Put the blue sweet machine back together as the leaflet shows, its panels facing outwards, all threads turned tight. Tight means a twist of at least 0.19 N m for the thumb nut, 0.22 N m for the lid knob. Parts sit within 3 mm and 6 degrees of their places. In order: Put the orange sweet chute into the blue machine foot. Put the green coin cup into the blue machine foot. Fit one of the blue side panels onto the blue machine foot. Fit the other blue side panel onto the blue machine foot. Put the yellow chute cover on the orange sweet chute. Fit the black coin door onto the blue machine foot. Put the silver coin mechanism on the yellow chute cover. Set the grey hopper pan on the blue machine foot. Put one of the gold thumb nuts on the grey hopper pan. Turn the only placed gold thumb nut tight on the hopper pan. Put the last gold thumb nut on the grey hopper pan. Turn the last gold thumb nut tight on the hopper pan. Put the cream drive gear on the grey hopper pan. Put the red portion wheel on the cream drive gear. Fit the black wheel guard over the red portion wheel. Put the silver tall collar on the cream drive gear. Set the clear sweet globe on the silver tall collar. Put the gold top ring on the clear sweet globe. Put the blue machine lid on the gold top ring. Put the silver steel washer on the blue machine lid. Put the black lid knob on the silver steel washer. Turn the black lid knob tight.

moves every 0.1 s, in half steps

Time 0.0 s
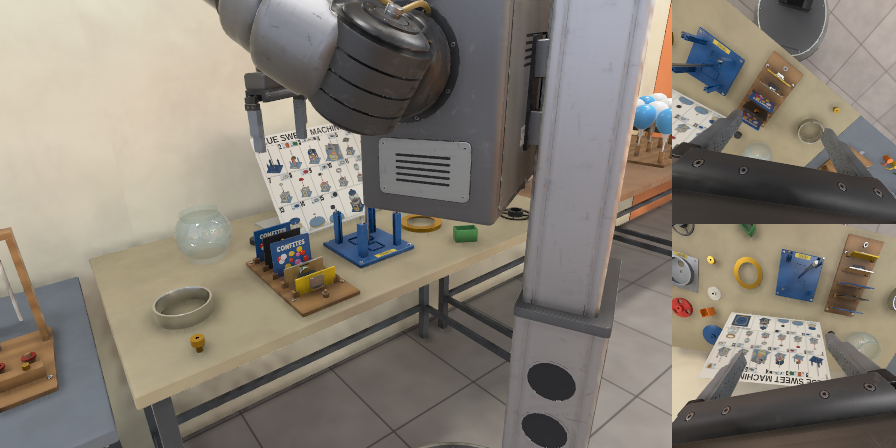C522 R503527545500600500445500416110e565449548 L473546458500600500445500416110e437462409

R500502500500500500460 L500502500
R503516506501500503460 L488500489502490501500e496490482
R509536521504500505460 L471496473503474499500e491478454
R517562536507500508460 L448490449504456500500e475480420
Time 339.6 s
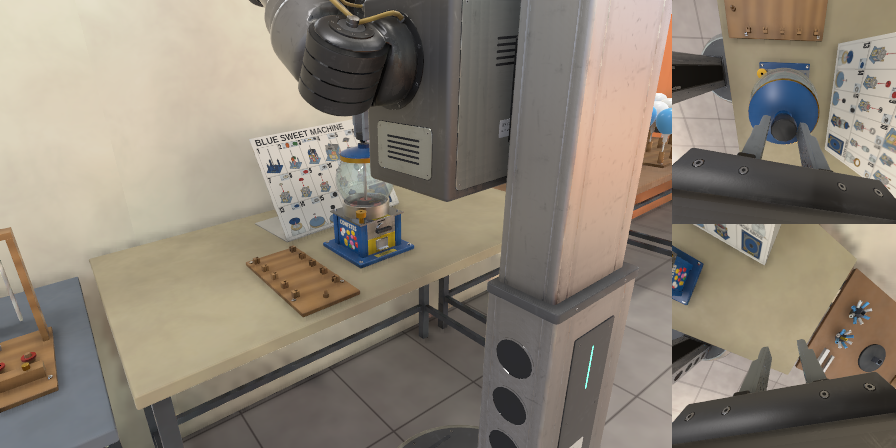C522 R592534570497598521524481595037e653460544 L513556513500600500454500589038e465465480

L500502500500386500500e494514506
L500502500500384500500
L500502500500408500500
L499502497500450500500
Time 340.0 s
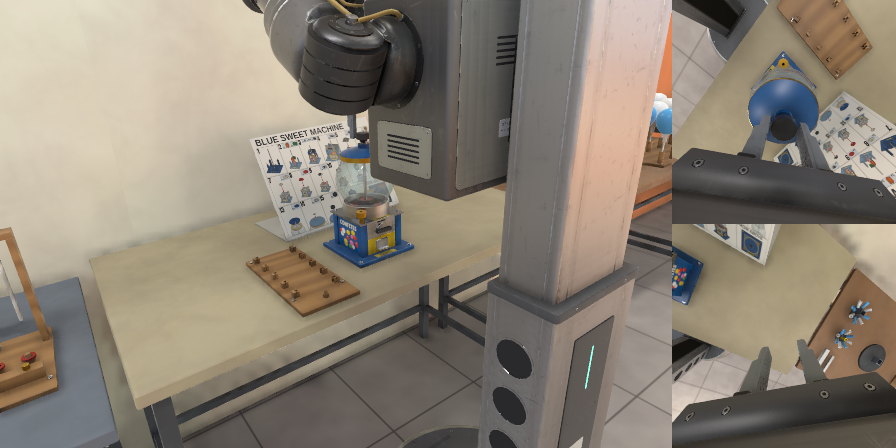C522 R592534570497598521524481595037e653460544 L513556513500600500408500540038e463468481

hold
hold
L500502500
L500502500500500500462
hold
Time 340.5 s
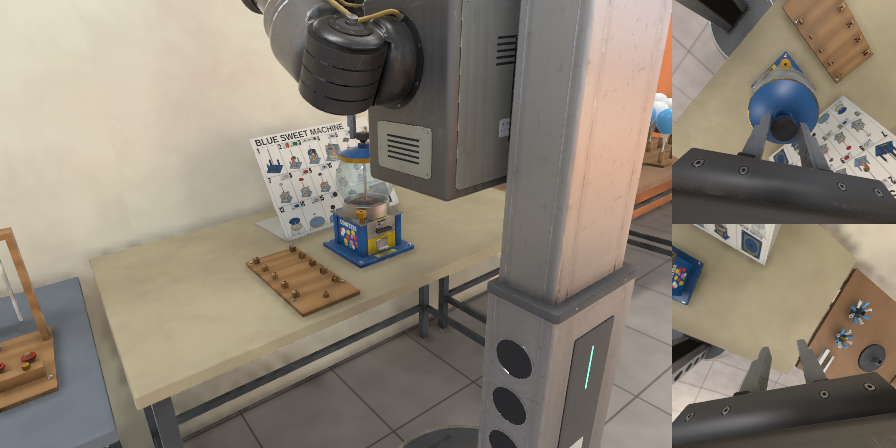C522 R592534570497598520524481595037e653460544 L513556513500600500407500538038e463469481

hold
hold
L500502500500508500500
L500502500500544500500
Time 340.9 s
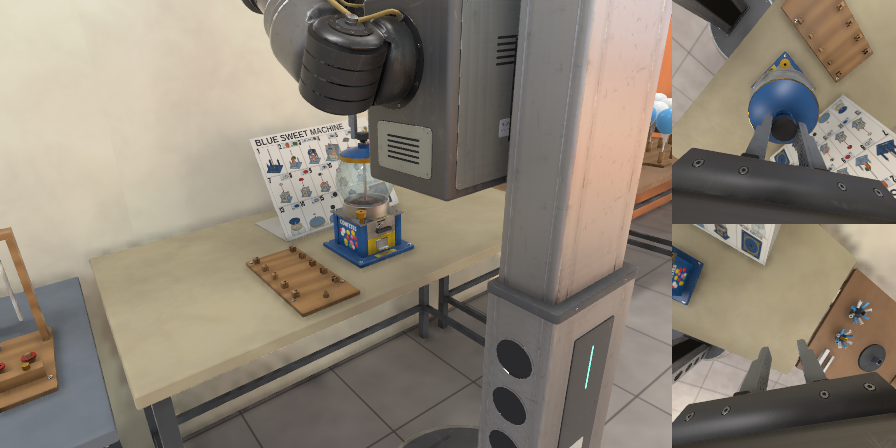C522 R592534570497598521524481595037e653460544 L513556513500600500409500541033e463469481

L500502500500584500500e507484495
L500502500500608500500
L500502500500616500500
L500502500500614500500e508482493
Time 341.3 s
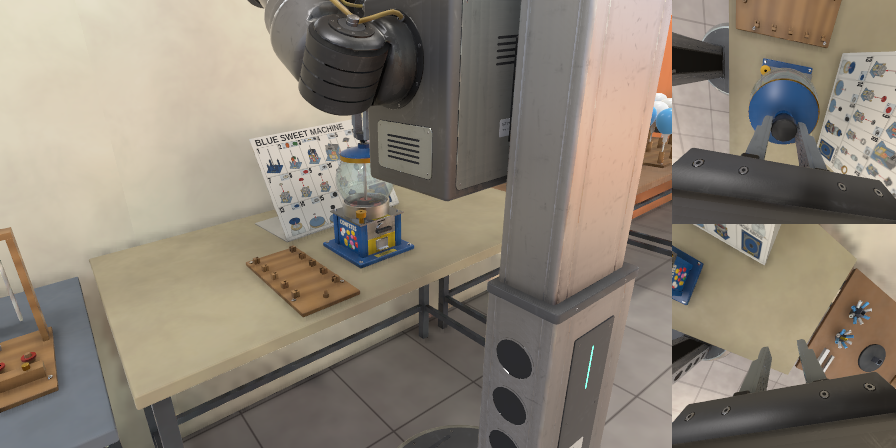C522 R592534570497598521524481595037e653460544 L513556513500600500459500591033e464466480

L500502500500616500500
L500502500500616500500
L500502500500616500500
L500502500500616500500e513480493
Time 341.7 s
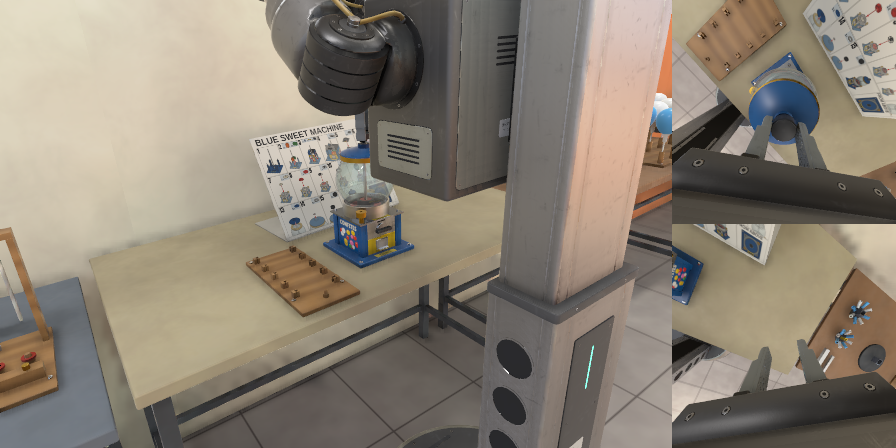C522 R592534570497598520524481595037e653460544 L513556513500600500535500594033e466463479

L500502500500614500500
L500502500500616500500
L500502500500614500500
L500500500500616500500e515480492
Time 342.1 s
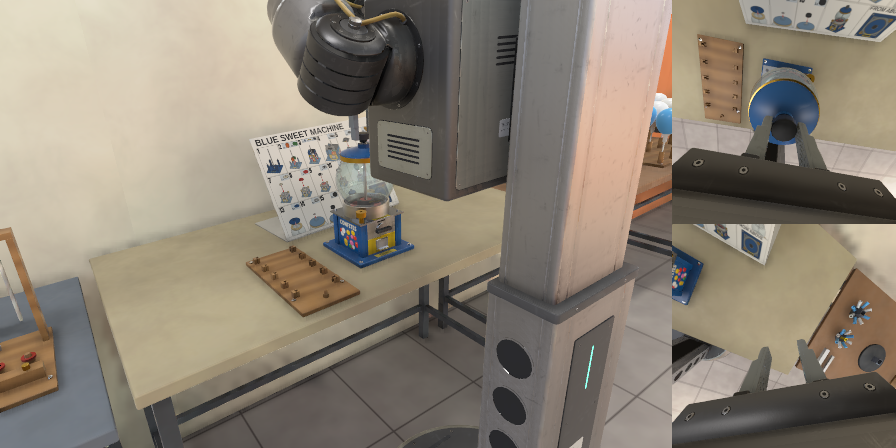C522 R592534570497598521524481595037e653460544 L513556513500600500591500542033e468459478

L500500500500614500500
L500500500500616500500
L500500500500616500500
L500500500500616500500e518480492
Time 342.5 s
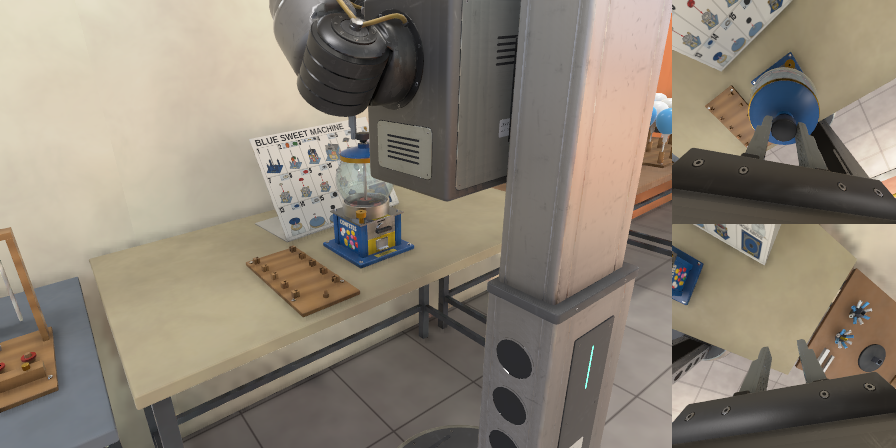C522 R592534570497598520524481595037e653460544 L513556513500600500594500465033e471456477

L500500500500616500500
L500500500500614500500
L500500500500616500500
L498500499500616500500e518480492
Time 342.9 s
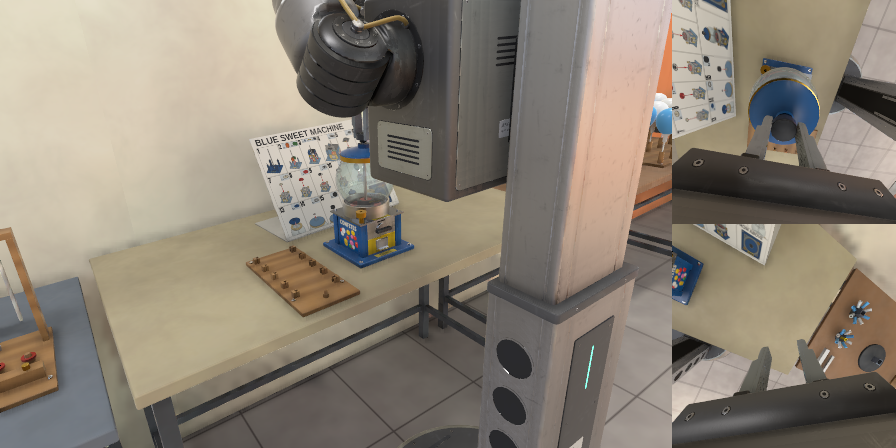C522 R592534570497598521524481595037e653460544 L513556513500600500542500409033e474453475

L498500499500614500500
L500500500500616500500
L500500500500616500500
L500500500500616500500e521482491
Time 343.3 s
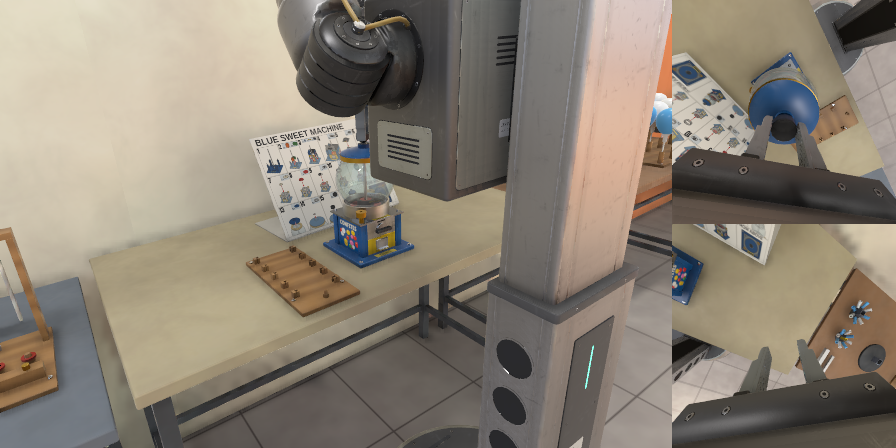C522 R592534570497598521524481595037e653460544 L513556513500600500466500406033e477450474

L500500500500614500500
L500500500500614500500
L500500500500608500500
L500500500500572500500
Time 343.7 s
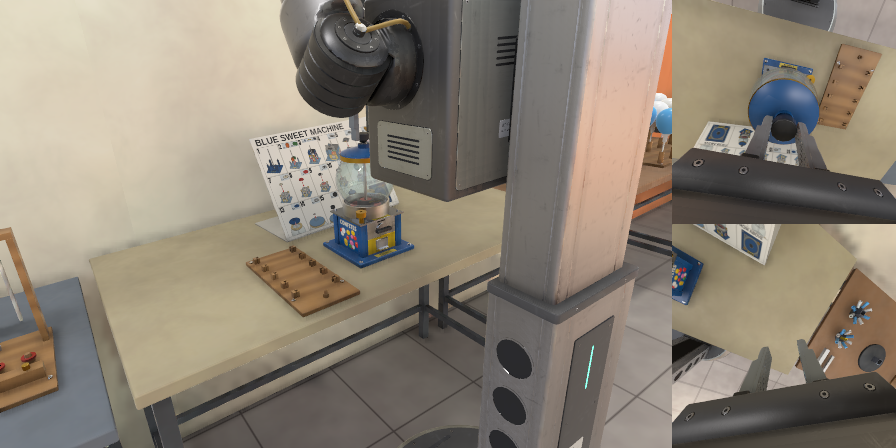C522 R592534570497598521524481595037e653460544 L513556513500600500411500454033e481447473

L500500500500532500500
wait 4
L500498500
hold
hold
L500498500500500500510
L500498500500500500505
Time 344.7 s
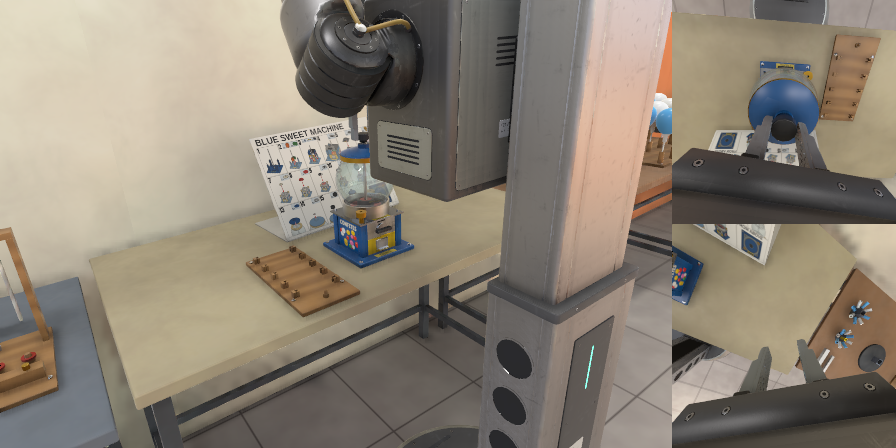C522 R592534570497598520524481595037e653460544 L513556513500600500408500460033e481447472

hold
hold
L498502499500476500500e501498498
L498502499500434500500
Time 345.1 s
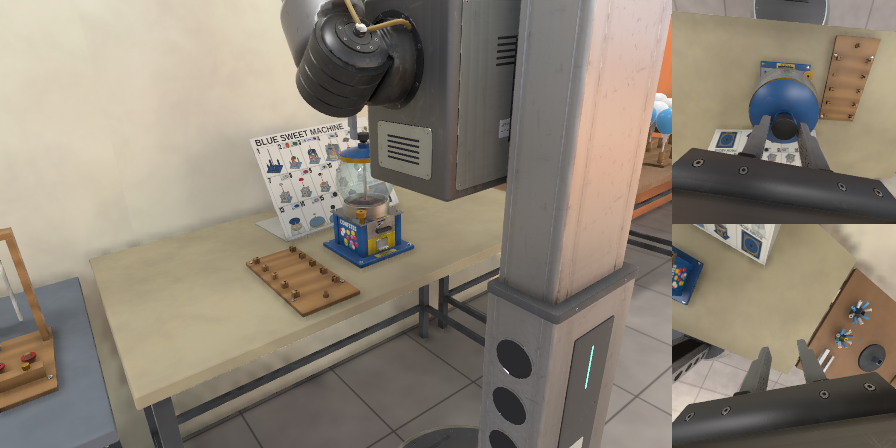C522 R592534570497598521524481595037e653460544 L513556513500600500410500456038e482446472

L498502499500400500500
L500502500500388500500
L500502500500386500500
L500502500500386500500e486512506
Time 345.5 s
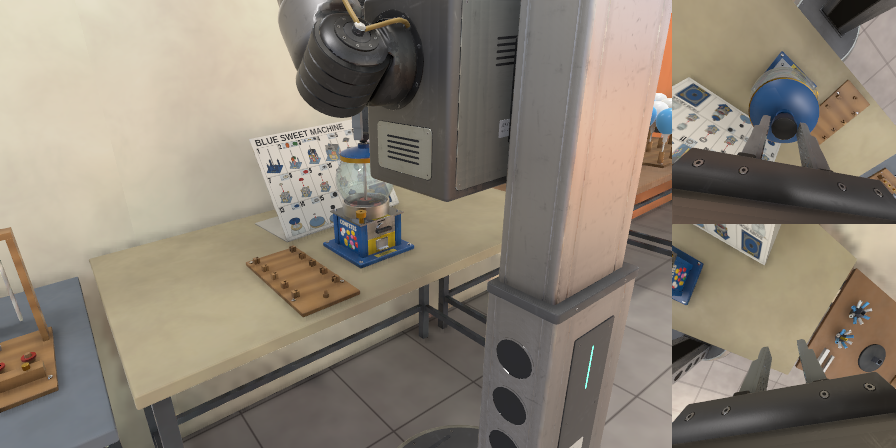C522 R592534570497598520524481595037e653460544 L513556513500600500462500408038e478449473

L501502498500386500500
L501502498500386500500
L500502500500384500500
L500502500500386500500e486514506
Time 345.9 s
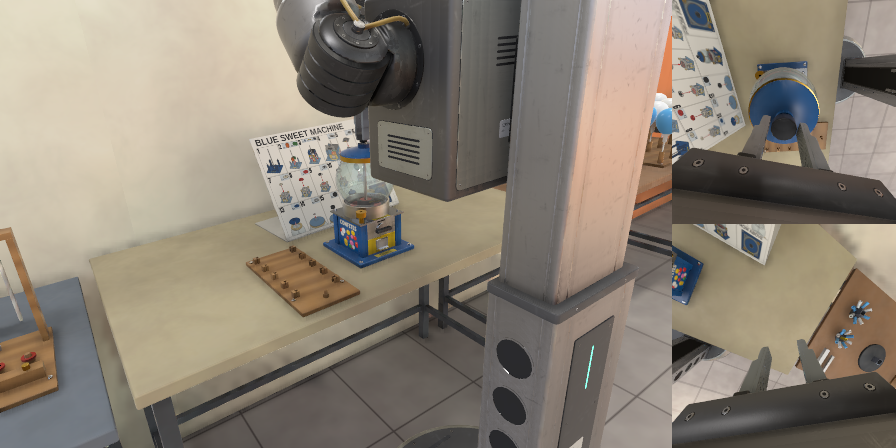C522 R592534570497598521524481595037e653460544 L513556513500600500538500407038e474452475

L500502500500386500500
L500502500500386500500
L500502500500386500500
L500502500500384500500e487514507
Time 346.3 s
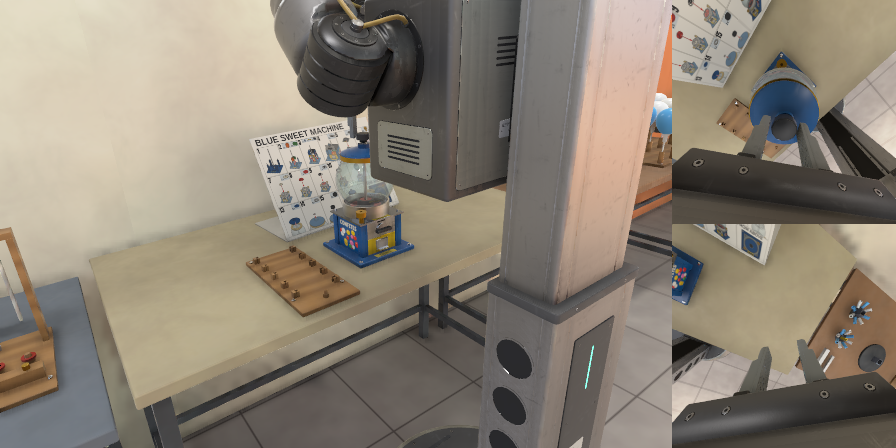C522 R592534570497598521524481595037e653460544 L513556513500600500592499461038e471455476

L500502500500384500500
L500502500499384502500
L501502498499386502500
L501502498500384500500e490516506
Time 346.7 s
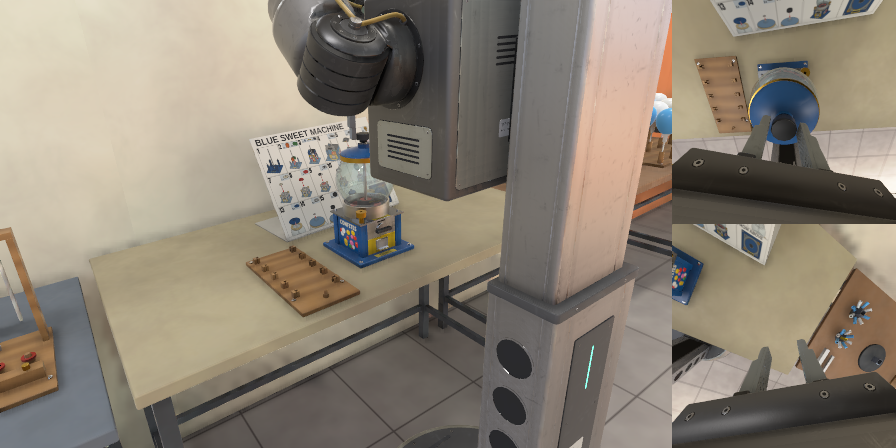C522 R592534570497598521524481595037e653460544 L513556513500600499593500537038e469459478

L500502500502384501500
L498502499500384500500
L500502500500386500500
L500502500500386500500e491514504
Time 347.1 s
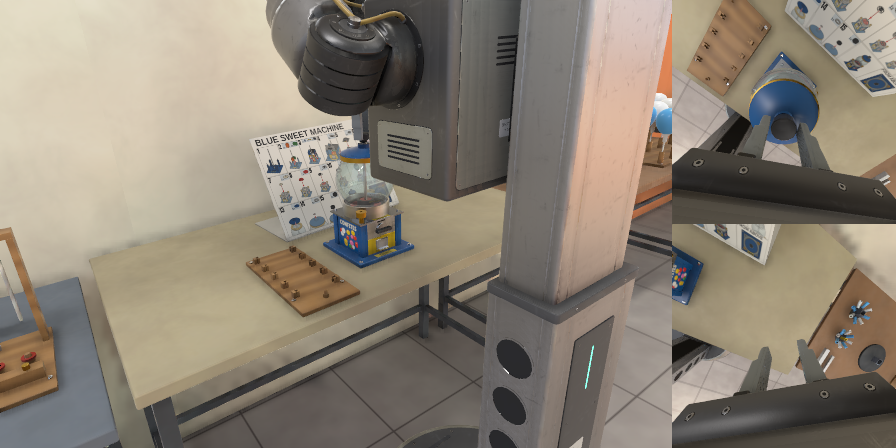C522 R592534570497598521524481595037e653460544 L513556513500600500539500592038e466462479

L500502500500386500500
L500500500500384500500
L501502498500384500500
L498502499500386500500e494514506
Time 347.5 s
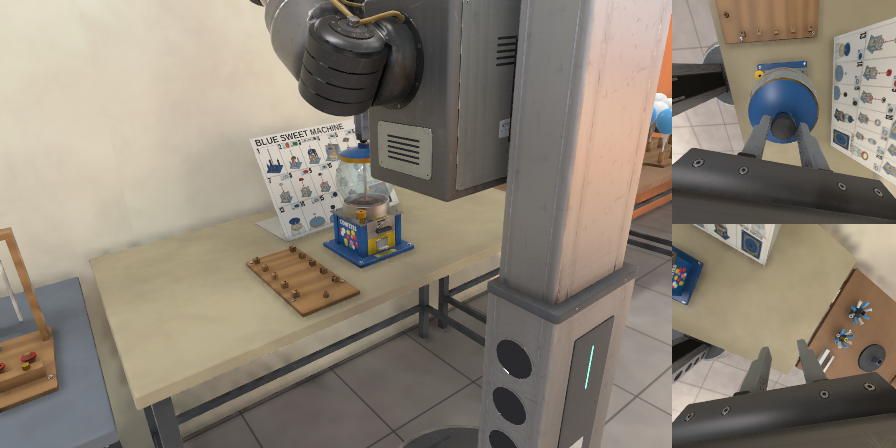C522 R592534570497598521524481595037e653460544 L513556513500600500463500593038e464465480

L498502499500386500500
L500502500500384500500
L501502498500408500500
L500502500500450500500
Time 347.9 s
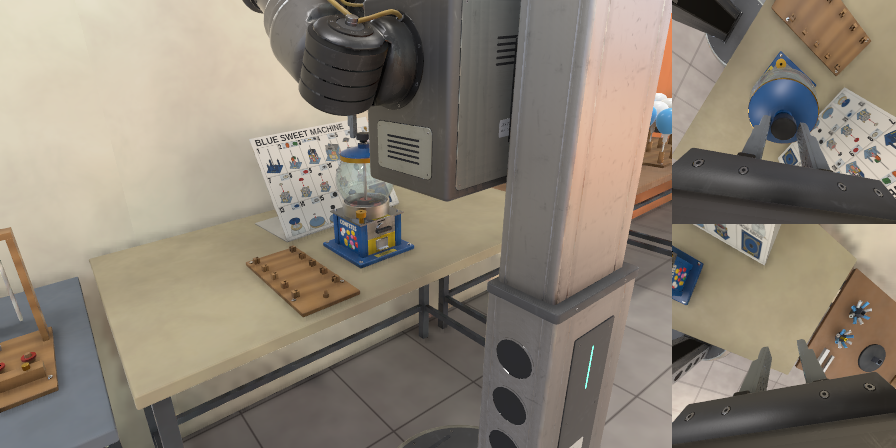C522 R592534570497598521524481595037e653460544 L513556513500600500410500544038e463469481

hold
hold
hold
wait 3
L501504498
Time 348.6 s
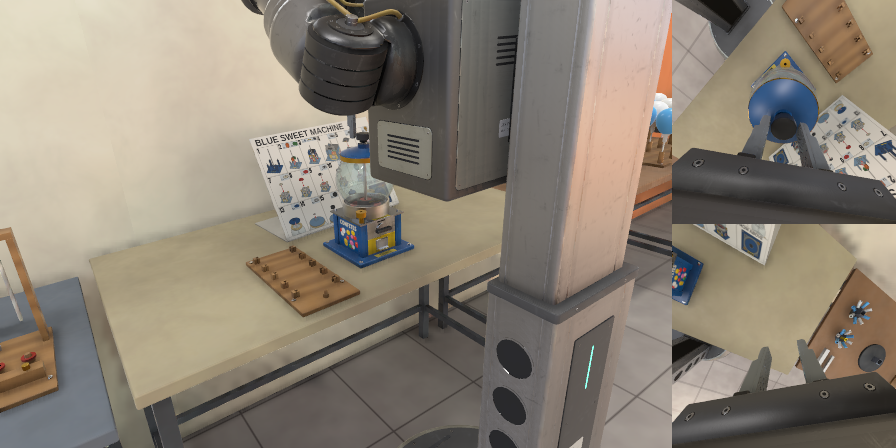C522 R592534570497598520524481595037e653460544 L513556513500600500407500538038e463469481

hold
hold
hold
L498502499500500500462
hold
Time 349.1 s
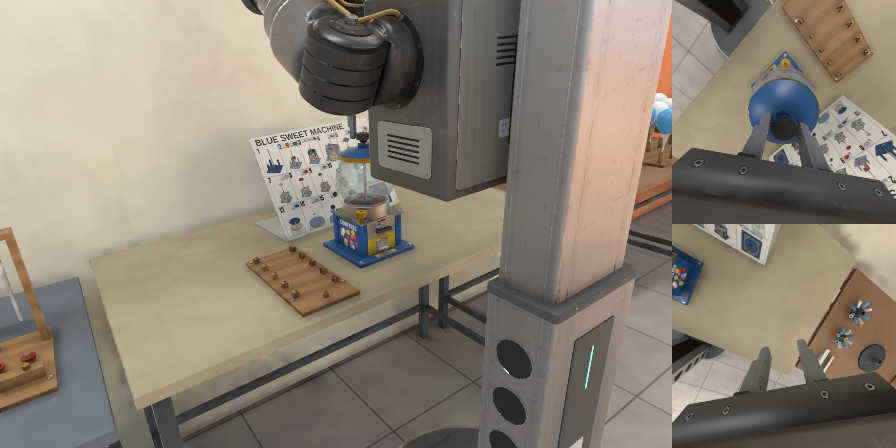C522 R592534570497598520524481595037e653460544 L513556513500600500407500538038e463469481

hold
hold
L500502500500506500500
L500502500500544500500e505488496
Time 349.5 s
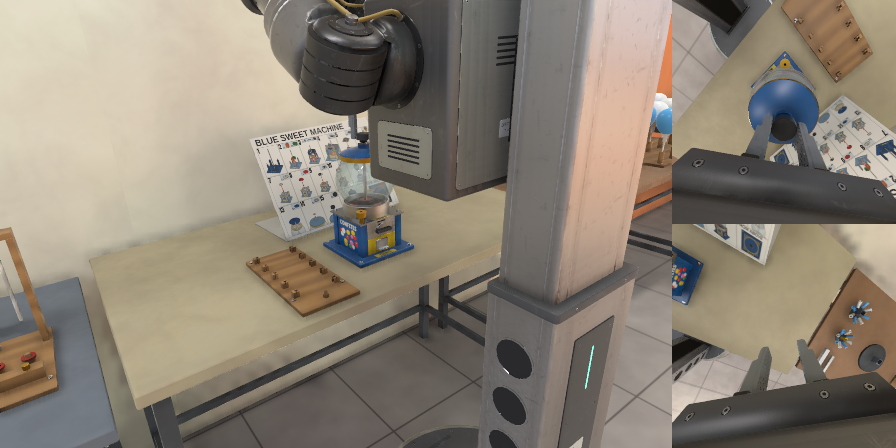C522 R592534570497598521524481595037e653460544 L513556513500600500409500541033e463469481

L500502500500584500500
L500502500500610500500
L500500500500614500500e508482493
L500500500500616500500
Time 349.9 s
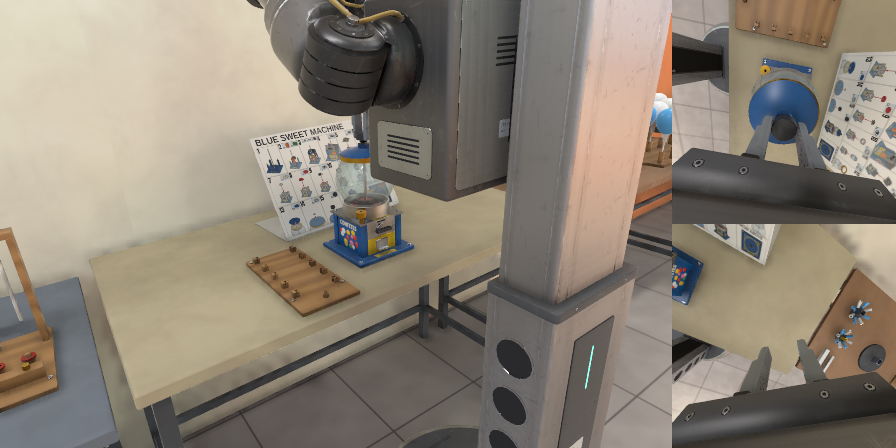C522 R592534570497598520524481595037e653460544 L513556513500600500459500591033e464466480

L500500500500616500500
L500500500500614500500e510480494
L500500500500616500500
L500500500500616500500
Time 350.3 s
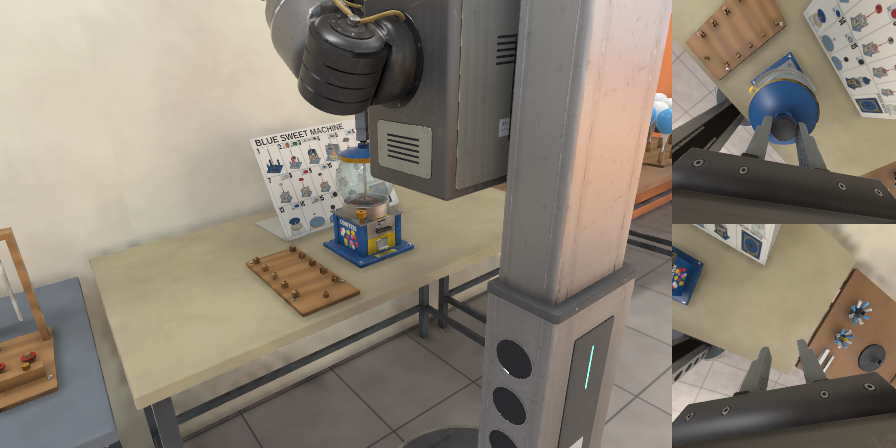C522 R592534570497598521524481595037e653460544 L513556513500600500534500594033e466462479

L500500500500616500500
L500500500500616500500e515480492
L500500500500614500500
L500500500500616500500
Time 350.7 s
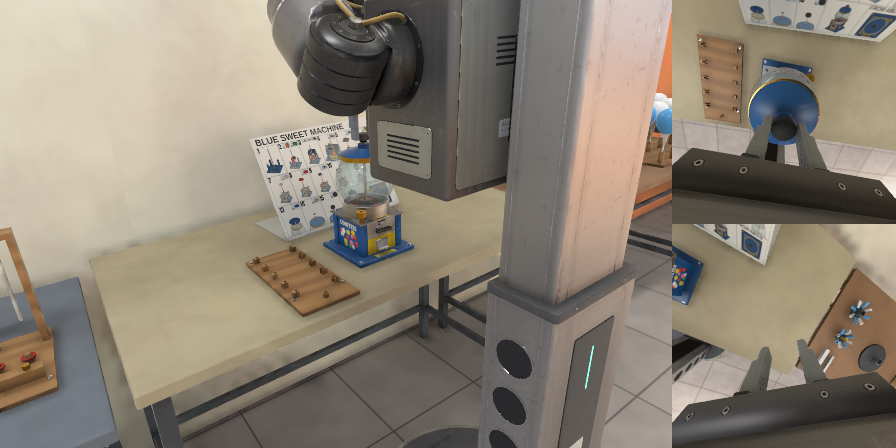C522 R592534570497598520524481595037e653460544 L513556513501600500591499542033e468459478

L500500500500614500500
L500500500500616500500e518478492
L500500500500616500500
L498500499500616500500
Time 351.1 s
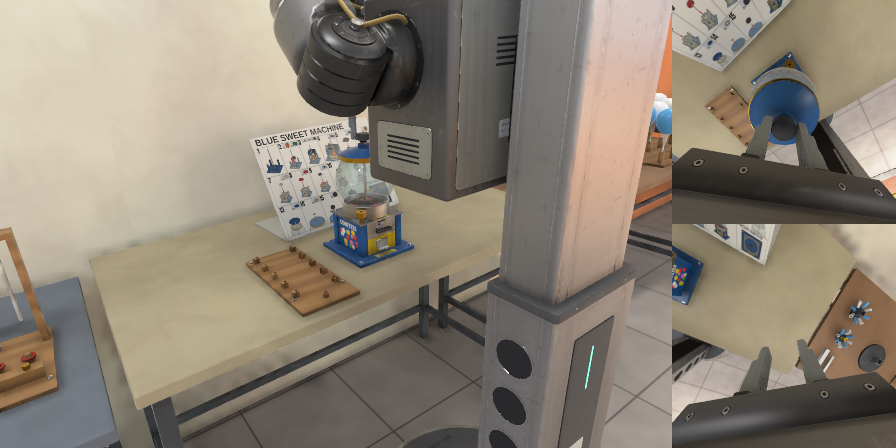C522 R592534570497598521524481595037e653460544 L513556513500600500594500465033e471456476

L498500499500614500500
L498500499500614500500
L498500499500614500500e518480492
L498500499500614500500
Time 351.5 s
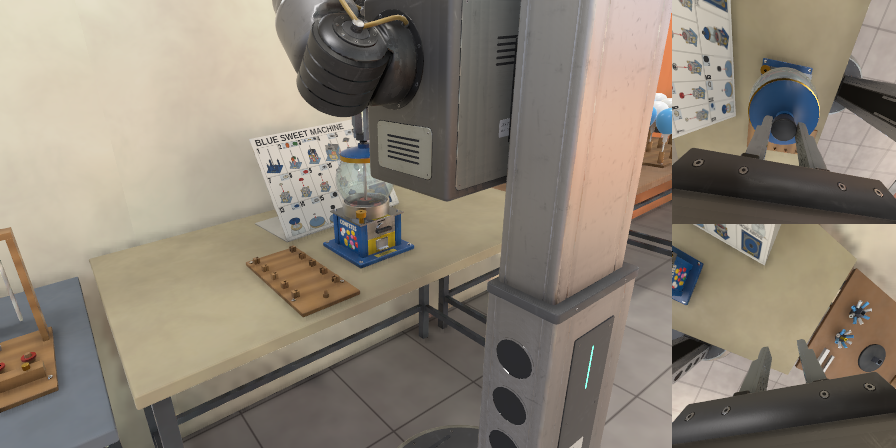C522 R592534570497598521524481595037e653460544 L513556513500600500543500410033e474453475

L498500499500616500500
L498500499500616500500
L498500499500614500500e521482491
L498500499500614500500
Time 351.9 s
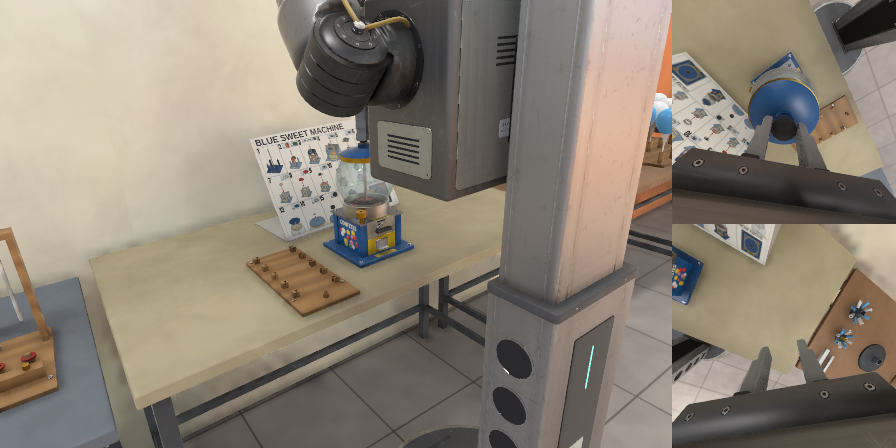C522 R592534570497598520524481595037e653460544 L513556513500600500466500406033e477450474

L498500499500616500500
L500500500500616500500
L500500500500608500500e521482491
L500498500500570500500
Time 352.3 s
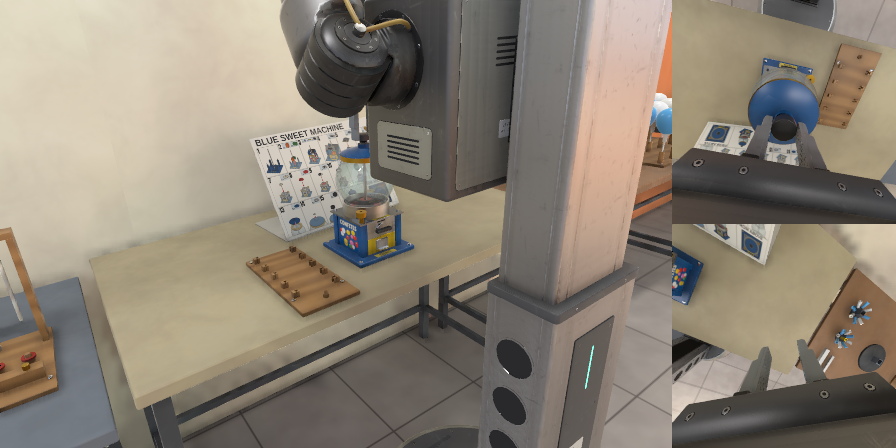C522 R592534570497598521524481595037e653460544 L513556513500600500411500454033e481447473

L500498500500532500500
hold
hold
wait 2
L500498500501498498510
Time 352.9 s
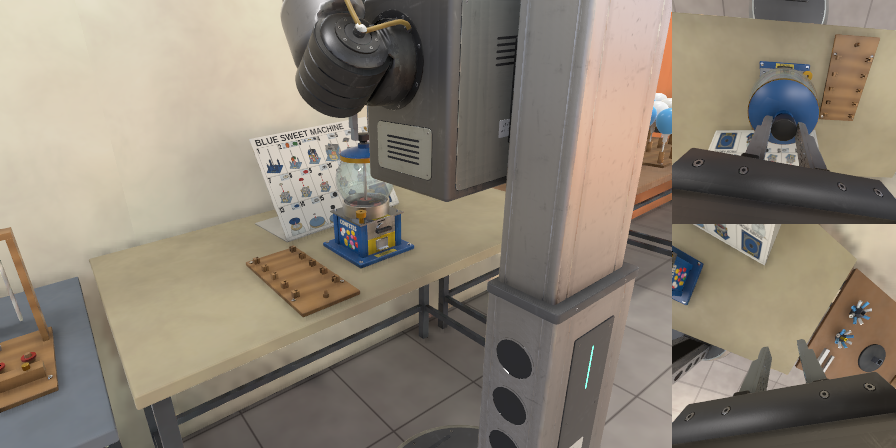C522 R592534570497598520524481595037e653460544 L513556513499600500408499460033e482446472

L500498500501498498505
hold
L500498500500500500500
L498502499500494500500
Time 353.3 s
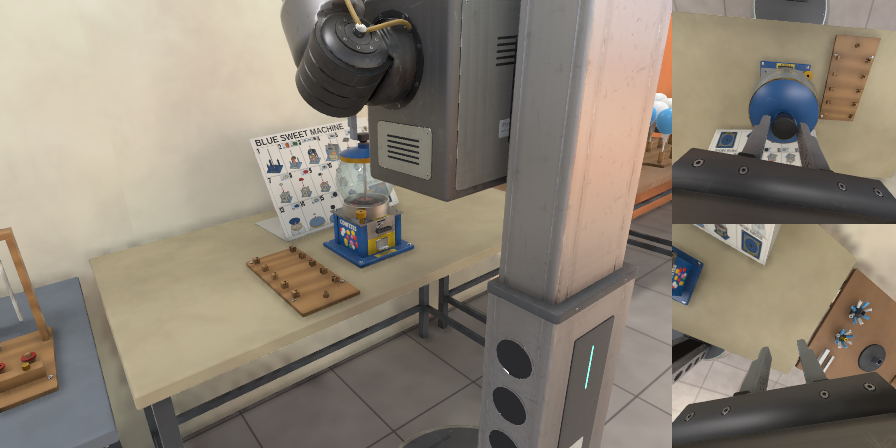C522 R592534570497598521524481595037e653460544 L513556513500600500409500459038e482446472

L498504499500458500500
L500504500500416500500
L500502500500390500500
L500502500500386500500e483512507
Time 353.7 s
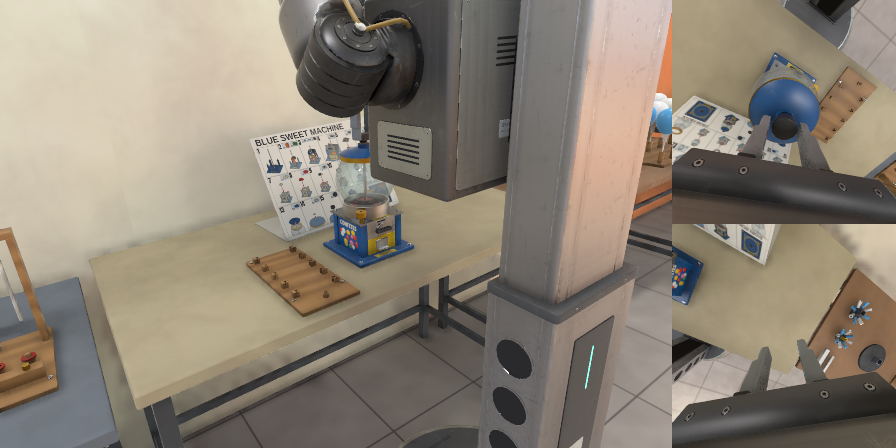C522 R592534570497598520524481595037e653460544 L513556513500600500445500417038e479448473

L498502499500386500500
L501502498500386500500
L501502498500384500500
L500502500500386500500e484512505
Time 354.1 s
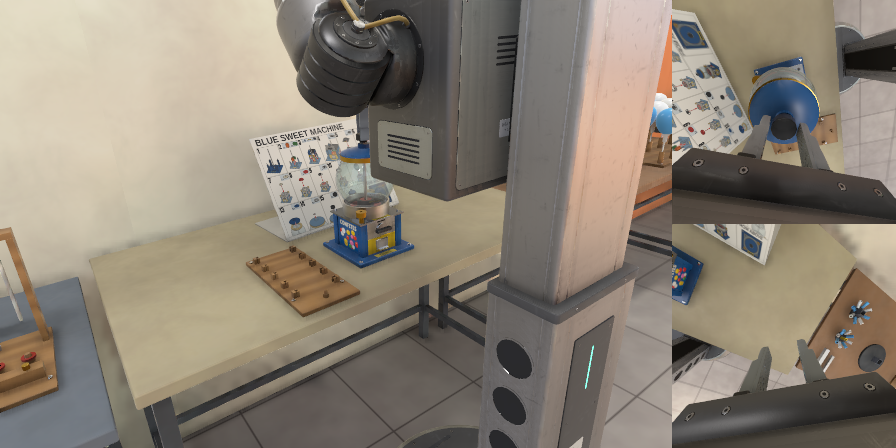C522 R592534570497598520524481595037e653460544 L513556513500600499519500402038e475451474

L500502500500386500500
L500502500502386501500
L500502500502386501500
L500502500500386500500e486514506
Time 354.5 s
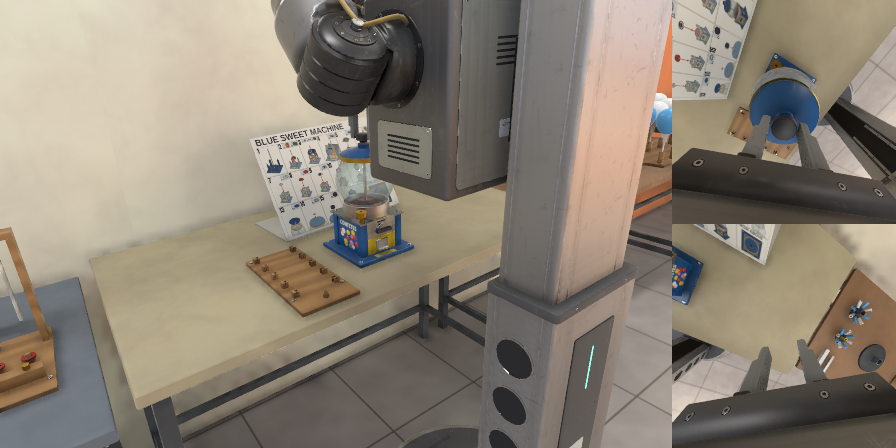C522 R592534570497598521524481595037e653460544 L513556513500600500583500444038e472454476

L500502500500386500500
L500502500500384500500
L500502500500384500500
L500502500500386500500e488514505
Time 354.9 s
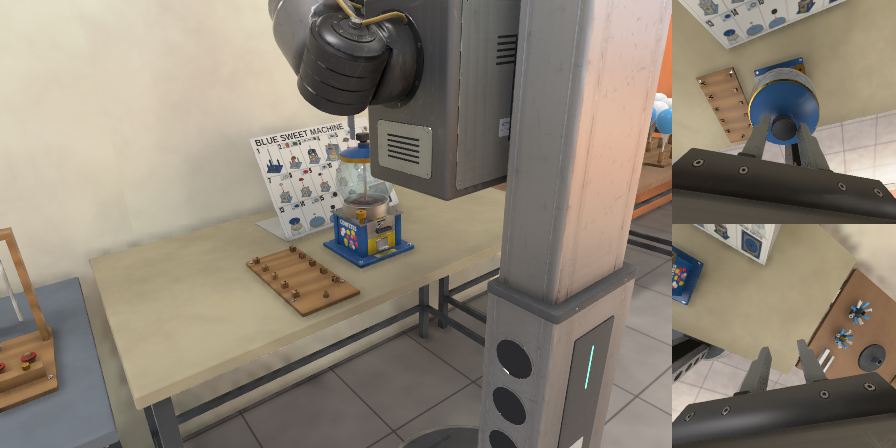C522 R592534570497598520524481595037e653460544 L513556513500600500598500518038e469458477

L501502498500386500500
L501502498500384500500
L501502498500384500500
L498502499500384500500e491514504
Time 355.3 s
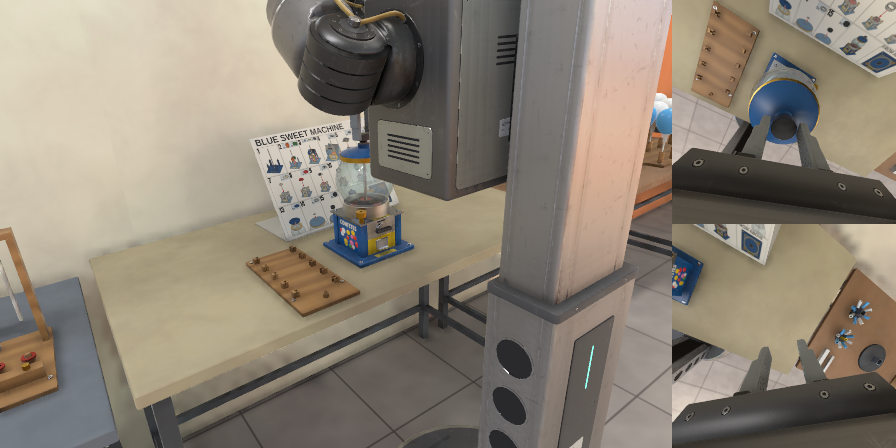C522 R592534570497598521524481595037e653460544 L513556513500600500557500582038e467461478

L498502499500384500500
L500502500500384500500
L500502500500384500500
L500502500500384500500
